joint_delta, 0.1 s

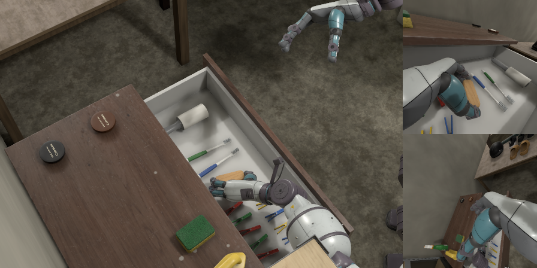R joints 116 38 -47 135 -122 88 -32, 618 43 543, 29 89 -34, 85 -40 -34, 119, tips 21 -14 152, 30 130 154, 6 130 155. L joints 101 61 -94 114 14 -41 132, 772 196 37, 32 -60 -73, -88 -47 0, 89, tips 21 -5 153, 30 -114 155, 6 -113 155. Torso joints 316. Camera 678 1024 1724, 11 -50 -86, -98 -21 -1

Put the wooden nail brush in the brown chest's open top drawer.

L493498502496493502503485t501484500i499512501m501505500
